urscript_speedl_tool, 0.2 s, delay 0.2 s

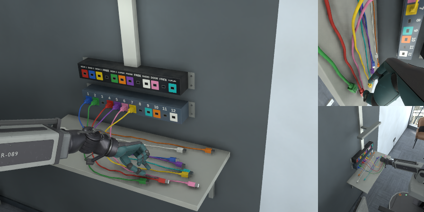R -89 775 1035, 65 68 -35, 46 2 89, 6, tips 15 30 121, 15 64 122, 6 36 87, -8 31 78, -18 32 70. Base. Camera 820, -2 46 89, 100 5 0

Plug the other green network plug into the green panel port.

speedl(in_tool([0.034, -0.021, 0.006, 0.03, -0.25, -0.08]), a=5)
rq_move(255)
set_thumb([0.006, 0.064, -0.022])
set_index([0.011, -0.061, -0.017])
set_middle([0.000, -0.009, -0.024])
set_ring([0.002, -0.007, -0.022])
set_little([0.005, -0.003, -0.023])
set_base([0.000, 0.000, 0.00])
